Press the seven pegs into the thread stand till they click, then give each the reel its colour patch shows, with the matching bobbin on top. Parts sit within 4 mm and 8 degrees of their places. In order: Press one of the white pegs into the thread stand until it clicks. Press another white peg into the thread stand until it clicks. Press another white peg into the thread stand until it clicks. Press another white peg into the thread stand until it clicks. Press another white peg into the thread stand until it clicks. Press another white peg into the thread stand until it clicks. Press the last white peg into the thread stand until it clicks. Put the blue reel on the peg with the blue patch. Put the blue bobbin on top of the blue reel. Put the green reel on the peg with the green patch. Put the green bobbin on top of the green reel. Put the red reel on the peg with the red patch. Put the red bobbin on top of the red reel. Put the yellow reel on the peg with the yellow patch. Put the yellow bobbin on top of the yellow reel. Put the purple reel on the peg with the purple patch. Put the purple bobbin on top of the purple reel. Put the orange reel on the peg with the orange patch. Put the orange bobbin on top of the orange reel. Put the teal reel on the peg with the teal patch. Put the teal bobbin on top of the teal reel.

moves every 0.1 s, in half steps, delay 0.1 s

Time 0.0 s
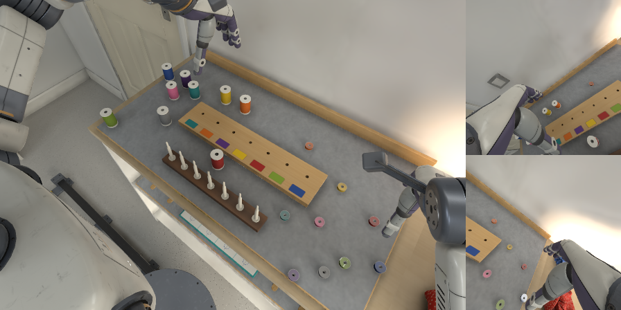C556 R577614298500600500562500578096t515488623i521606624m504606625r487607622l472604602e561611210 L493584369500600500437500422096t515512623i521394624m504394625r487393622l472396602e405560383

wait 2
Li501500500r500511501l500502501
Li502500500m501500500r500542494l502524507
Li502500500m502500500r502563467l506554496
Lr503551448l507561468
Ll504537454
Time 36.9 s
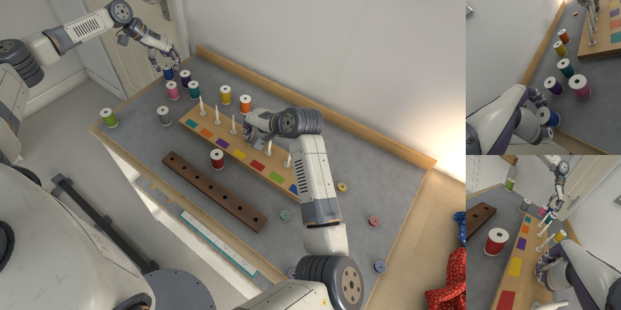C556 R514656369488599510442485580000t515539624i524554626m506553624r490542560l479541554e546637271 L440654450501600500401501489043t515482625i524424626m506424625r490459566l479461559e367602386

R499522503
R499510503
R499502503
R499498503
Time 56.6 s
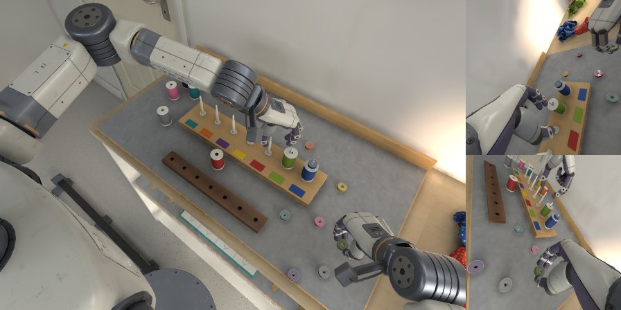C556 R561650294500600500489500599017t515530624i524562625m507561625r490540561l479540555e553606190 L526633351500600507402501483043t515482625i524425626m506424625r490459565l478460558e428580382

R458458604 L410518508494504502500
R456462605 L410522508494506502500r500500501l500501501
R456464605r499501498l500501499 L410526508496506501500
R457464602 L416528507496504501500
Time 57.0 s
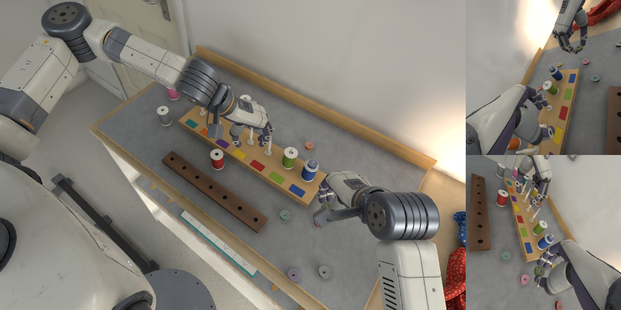C556 R554641314499600500489500599017t515530624i524562625m507561625r491540558l479540553e558623214 L509636352500600503401501485043t515482625i524425626m506424625r490460566l479461559e412583388

R457464602 L421528506496504501500e418514510
R458466601r500501499l500501499 L434530505
R460470600 L447528503498502501500
R464480591 L466526503
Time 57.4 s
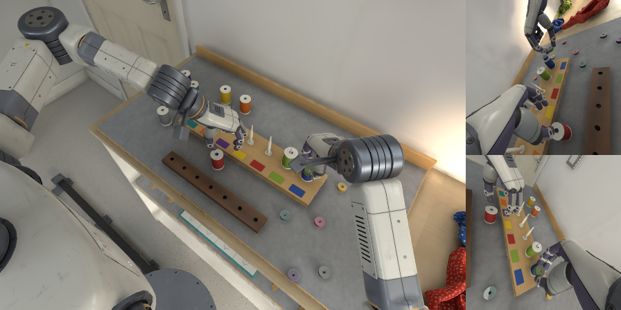C556 R545634334499600500489500599017t515530624i524562625m507561625r490541557l478541552e560626240 L494642353501600501401501488043t515482625i524425626m506424625r490460566l478461560e396586390

R470496575r500502499 L482522502
R480512549 L493514500
R488520529 L499506498
R495516510
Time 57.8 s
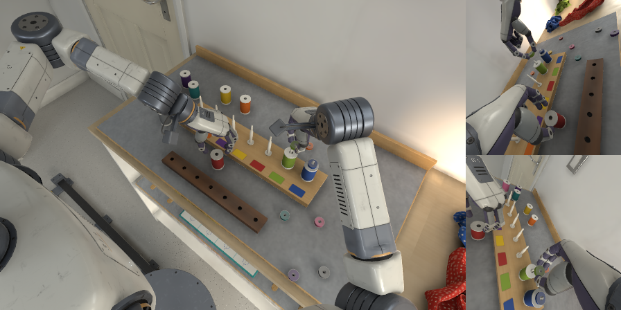C556 R539632349499600500489500599017t515530624i524562625m507561625r490543556l478542551e558626256 L489646354500600500401500488043t515482625i524425626m506424625r490460566l478461560e392589390

hold
hold
hold
R503506501502500499500 L500512500
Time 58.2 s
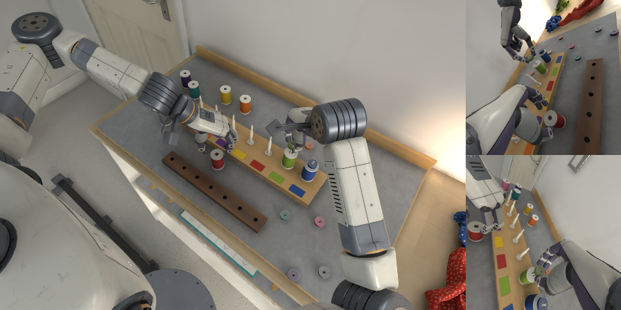C556 R539635350499600500489500599017t515530624i524562625m507561625r490543556l478542551e557627257 L489646354500600500401500488043t515482625i524425626m506424625r490460566l478461560e392589390

R503514501502500496500 L500524500
R503522501 L500534500
R500526500 L501536502
R500526500 L500530500
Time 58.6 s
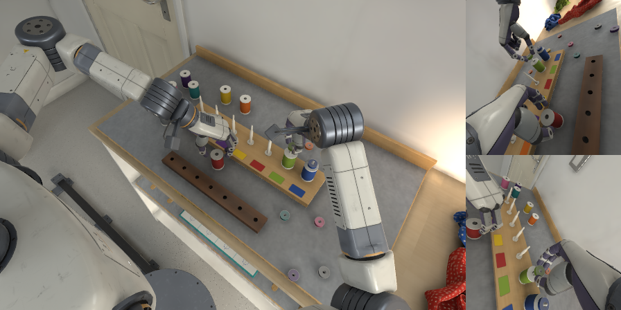C556 R539637350501600501489499599017t515530624i524562625m507561625r490543556l478542551e557628256 L489650354500600500401500488043t515482625i524425626m506424625r490460566l478461560e392591391

R500522500 L500520500
R500516500 L500510500
R500512500
hold
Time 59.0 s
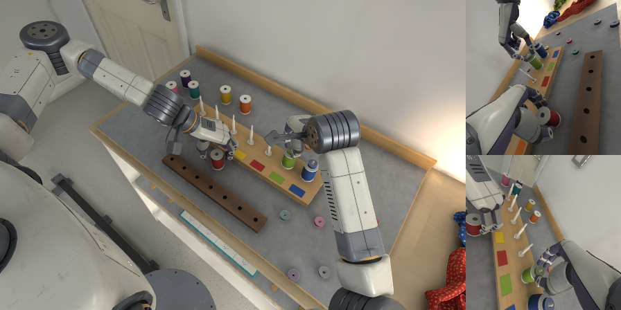C556 R539641350501600501489499599017t515530624i524562625m507561625r490543556l478542551e556630254 L489654354500600500401500488043t515482625i524425626m506424625r490460566l478461560e392594391

hold
L500500500
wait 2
R500500500t501506499i499497499m500497499 Lt500494500i500506500m500505500
Rt500499500i500499500m500499500
R500498500t500498500i500502500m500502500 Li500506500m500505500
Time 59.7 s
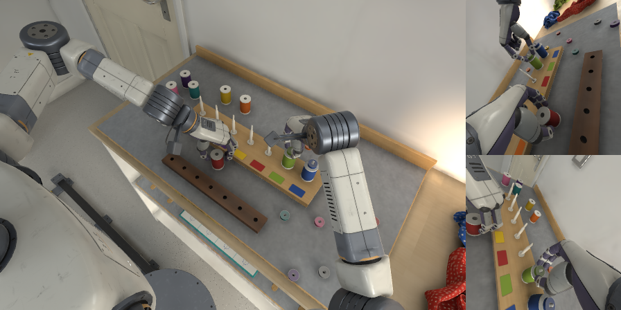C556 R539642350501600501489499599017t515529624i524562625m507561625r490543556l478542551e556630254 L489654354500600500401500488038t515480625i524428626m506427625r490460566l478461560e392594391

R500496500t500496500i500504500m500505500 Lt500495500i500507500m500505500
R500484500t500494500i500508500m500510500r500499502l500499501 Lt500495500i500507500m500505500
R502470499r500496503l501497503 Lt500500499i500501499m500505500
R512456492t500498500m500504500r500499505l501498505 Lt500496499i499504499m500501500
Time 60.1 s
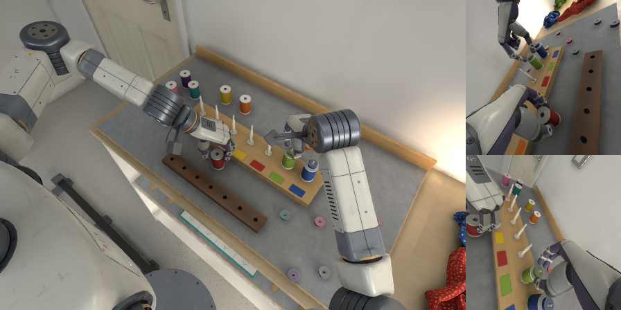C556 R539640350501600501489499599029t515524625i524568626m507569626r490542557l478541552e556630254 L489654354500600500401500488030t515477625i524433626m506432626r490460566l478461560e392594391

R526450481i499501500r500499504l500499503 L500498500t501491498i499505499m500501499r500500499l501499499
R547462462r500501505l500500502 L503482501t501486497i499507498m500503498r500500497l501500497
R564484449l500500502 L510464501t501489498i499506499m500503499l501500497
R580510436498500501500r500501503 L528446503r500500497l501500497e519462500
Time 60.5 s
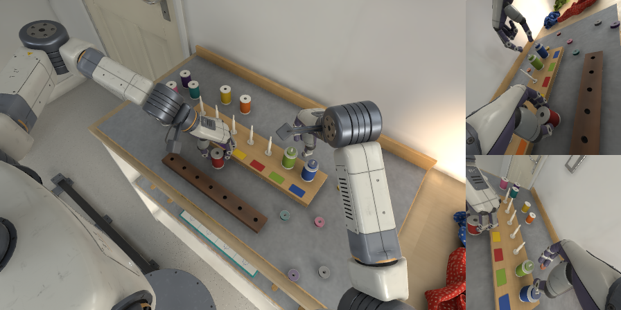C556 R545632346501600501489499599032t515523624i524571626m507571626r490541563l478539556e559626253 L489652354500600500401500488029t514476624i524433626m506432625r490460564l479461558e392593391

R587528432r500500502 L545438507500498500500r500500497l501500497
R588540430l501500502 L564432511500496500500i499507498m500504498
R588546430 L577432512498494501500r500500497l500500498
R587550432r500499501 L584434515500494500500t502489498r500500497l500500498
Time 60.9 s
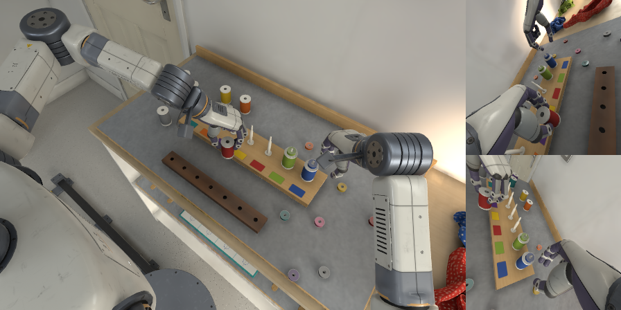C556 R561637333500600501489499599032t515523624i523571626m507571626r490541565l479539558e560626238 L499640355500600500401500487029t514476624i524433626m506432625r490460561l479461555e398587390

R585550433l500500501 L585438514500492500500l500500498
R585550433498500501500 L583442513r500499497l500499498
R583550434 L580448512500494500500i499507498m500504499
R574550442 L570462512e556476480
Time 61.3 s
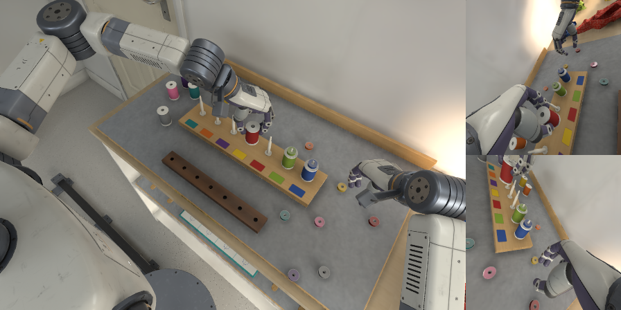C556 R578647319500600500489500599032t515523624i523571626m507571626r490540566l479539559e560626224 L515629358500600500402499483029t515476624i524433626m506432625r490460558l479460552e413581387

R561548451 L559478509t502488497r500499499l500499499
R542542465 L540498507501498497500
R525534479 L522512505r499499499l500499499
R510518493 L509514503t501488498i499508498r499498499
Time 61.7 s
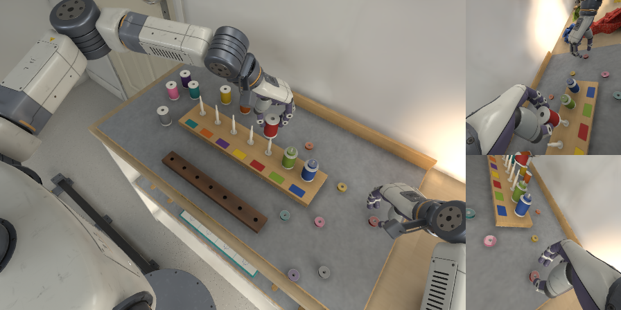C556 R589656311500600500489500599032t515523624i523571626m507571626r490540566l479539559e558626217 L525625359500600500402500481028t515476624i524433626m506432625r490458556l478459551e422578384

Lm500505499l500499500
L500502500t501487497
R500500500
hold
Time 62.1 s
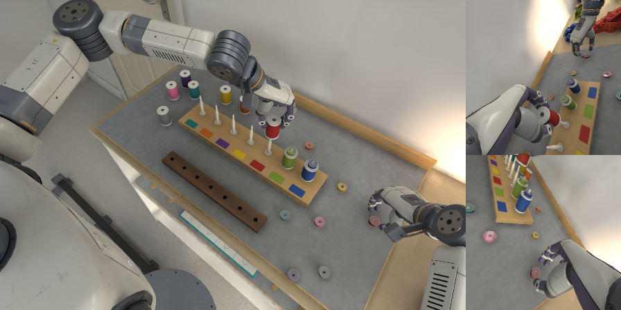C556 R589657310500600500489500599032t515523624i523571626m507571626r490540566l479539559e558627217 L526627360500600500402500481028t515476624i525433626m506432625r490457556l478458551e423579384

R500508500 L498504501
R500518500 L497510499
R500524500 L497518499
R500520500 L499524498
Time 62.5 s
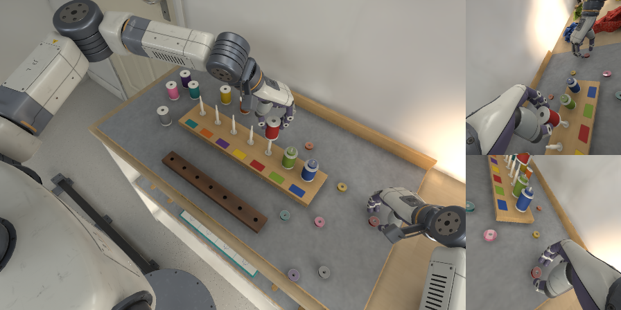C556 R590659310500600500489500599032t515523624i523571626m507571626r490540566l479539559e558627217 L526628360501600500402500481028t515476624i525433626m506432625r490457556l478458551e423580384

R500516500 L500536500
R500510500 L500546500
R500506500 L498556501
L500560500
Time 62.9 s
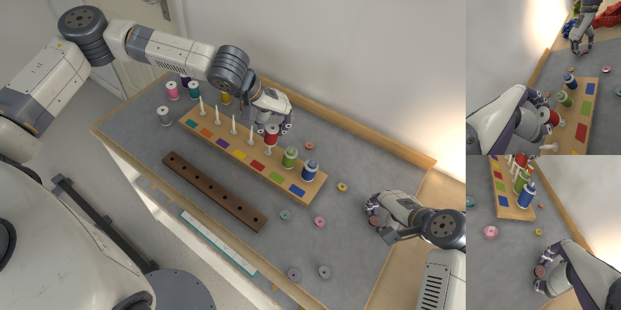C556 R590662310500600500489500599032t515523624i523571626m507571626r490540566l479539559e557628216 L526635360500600500402500481028t515476624i525433626m506432625r490457556l478458551e423583384

L500558500e499524503
L500548500t503487497i498508498m500505498
L500534500
L500524500
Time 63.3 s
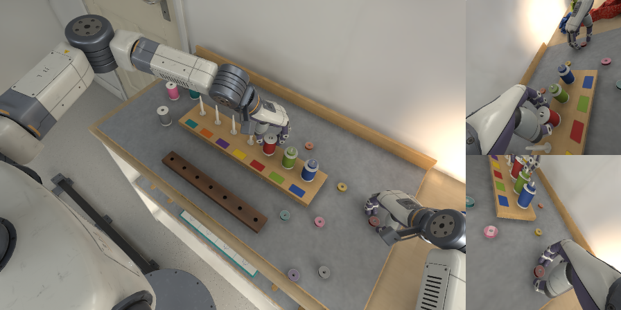C556 R590662310500600500489500599032t515523624i523571626m507571626r490540566l479539559e557628216 L526645360500600500402500481028t515476624i524433626m506432625r490457556l478458551e424588385

L500514500
hold
hold
Rt500505500i500494500m500494500 L500500500t501490498i499506499m500503499
Lt500497500i500502500m500501500
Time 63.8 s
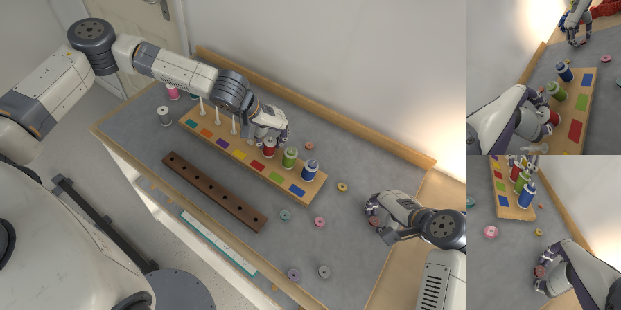C556 R589662310500600500489500599032t515523624i523571626m507571626r490540566l479539559e557628216 L526648360501600500402501481028t516476624i524433626m506433625r490457556l478458551e424590385

Rt500505500i500494500m500494500 Lt500501500i500499500m500499500
Rt500505500i500494500m500494500 L500498500t500503500i500497500m500497500
Ri500494500m500494500 L500488500t500505500i500495500m500495500
Rt500500499i500499500m500497500 L500476500t500507500i499491499m500493500r500502504l501502503
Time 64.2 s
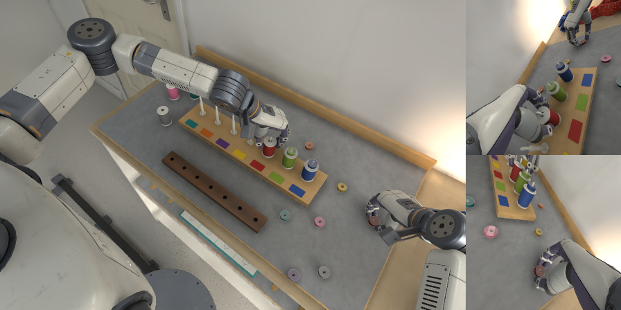C556 R590662310500600500489500599020t515528625i524564626m507564626r490540566l479539559e557628216 L526648360501600500402500480032t516478625i524431626m506431625r490457556l478458551e424590385

Rt501505499i500498499m499498499 L498460504t500503500i499494499m500495500r500501503l500501503
R500498500t501511497i499496498m499497498r500500497l500500498 L495450510r500502507l500501504
R498480501t501512497i499495498m500496497l501500497 L487448528r500500504l500501502
R495456503m500496498r500500497 L476456544500502500500r500500504l501502504e462480511
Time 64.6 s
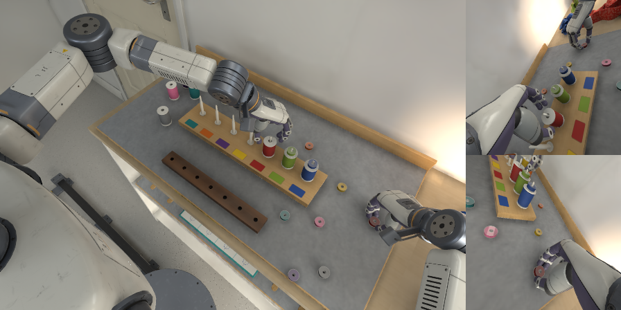C556 R590662310500600500489500599018t515529624i524562626m506562626r490540565l479539559e557628216 L525641361501600500402501481044t515483625i523424625m506425625r490459560l478459554e423587385

R484430513t501511497i499494498m500495498r500500497l501501497 L465470563r500500502e449484514
R472416523r500500497 L458480578500502500500r500500502l501501503
R453412538r500500497l500500498 L454492587500504500500r500500502
R436422549i499493498r500500497l500500498 L454498590i500501500r500500501
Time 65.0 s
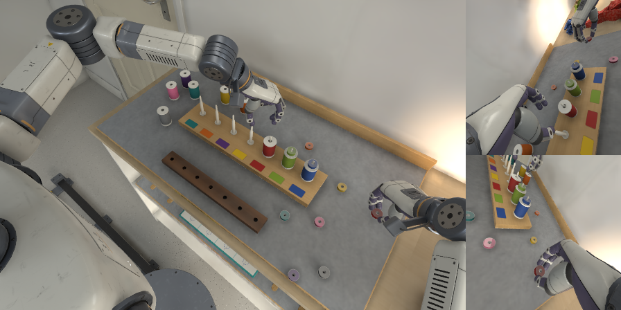C556 R587651312500600500489500599017t515530624i524562625m506562625r490540561l479540555e559625218 L519634371501600500402501482043t516482625i523424625m506424625r490459564l479461558e414584387

R422436560e512490547 L452502588500504500500r500501501l500499501
R415450567t501511497r500501497l500501498 L452504588500504500500
R412462570m500494498 L452506588500504500500e457512507
R410472571501500502500t501512497 L454506590500504500500e460508505
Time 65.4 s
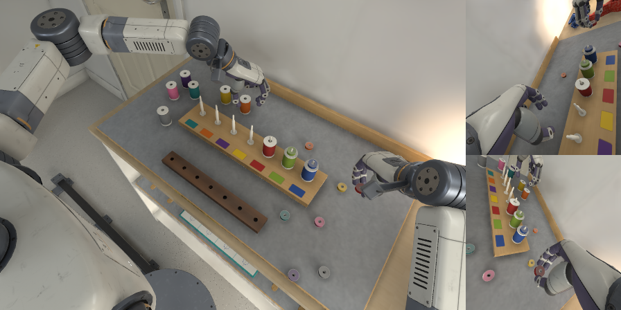C556 R573638323500600500489500599017t515530624i524562625m506562625r491540558l479540553e561623227 L510634388501600500401501484043t516482625i523425625m506424625r490460566l479461559e403587390

R408480572r499501499l500501499 L454508587
R407486573 L454510587500504500500
R407490573 L455518584
R407492573r500502499 L458526578501504502500
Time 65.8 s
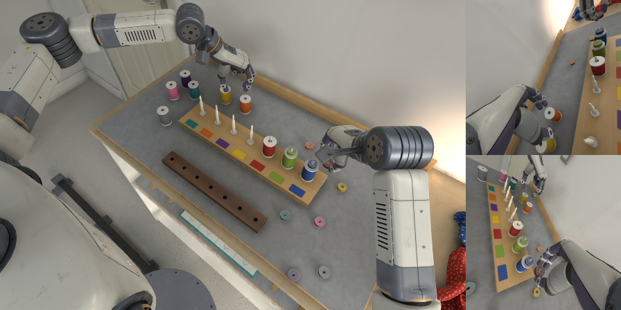C556 R558633335500600500489500599017t515530624i524562625m506561625r490541557l478541551e561624242 L502635403501600500401501486043t516482625i523425625m506424625r490460566l479461559e396589391

R405494574 L465536563
R408494572 L476542544
R417500566 L486538526
R429506556 L494530513500500500500
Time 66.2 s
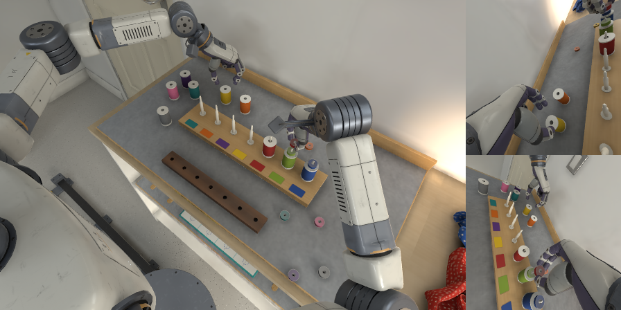C556 R537632351500600500489500599017t515530624i524562625m506561625r490543556l478541551e557625258 L494642418500600500401500489043t516482625i523425625m506424625r490460566l479461559e393594391

R450514540 L499516503
R469518522
R488514510
hold
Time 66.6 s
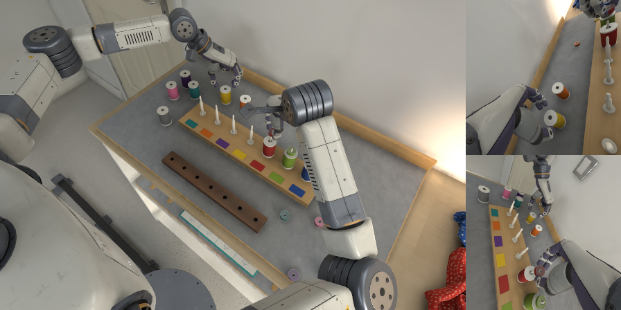C556 R527634360500600500489500599017t515530624i524562625m506561625r490543556l478541551e553626268 L494646420500600500401500489043t516482625i523425625m506424625r490460566l479461560e393597391

R500502500
hold
hold
R500506500 L500512500
R500514500501500497500 L500524500e503504501
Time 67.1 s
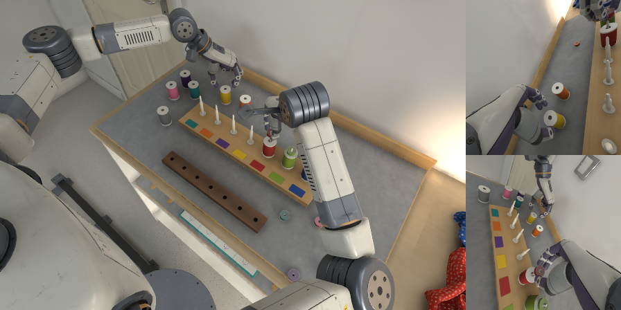C556 R526635360500600500489500599017t515530624i524562625m506561625r490543556l478541551e553626268 L494646420500600500401500489043t516482625i523425625m506424625r490460566l479461560e393596391

R499522498 L498534501
R500526500 L501534502
R500526500 L500530500
R500522500 L500522500
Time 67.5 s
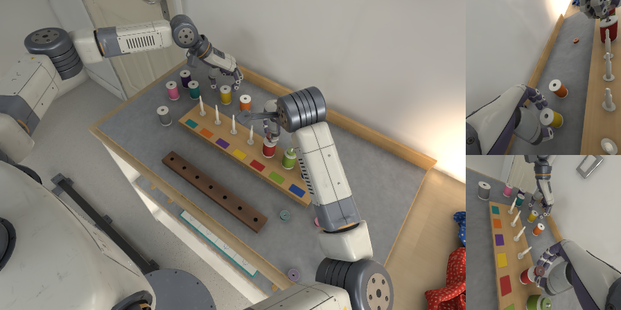C556 R526638360501600501489500599017t515530624i524562625m506561625r490543556l478541551e553628267 L493651420500600500401500489043t516482625i523425625m506424625r490460566l479461559e393598391

R500516500 L500512500
R500510500 L500504500
hold
hold
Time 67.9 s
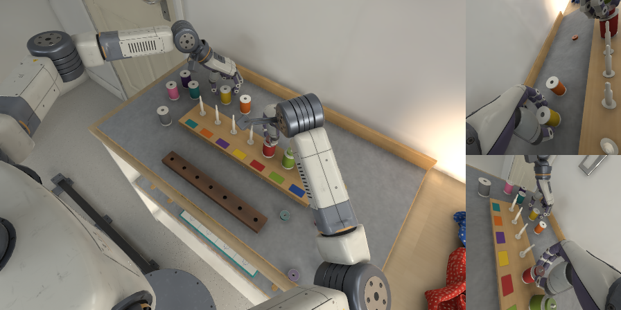C556 R526642360501600501489500599017t515530624i524562625m506561625r490543556l478541551e552630266 L494654420500600500401500489043t516482625i523425625m506424625r490460566l479461560e393600391

R500500500t502509498i499495499m500496499 Lt499495500i500504500m500505500
Rt501503500i500498500m500499500
R500498500t500499500i500501500m500501500 Lt500495500i500504500m500505500
R500496500t500497500i500503500m500503500 Lt500495500i500504500m500505500
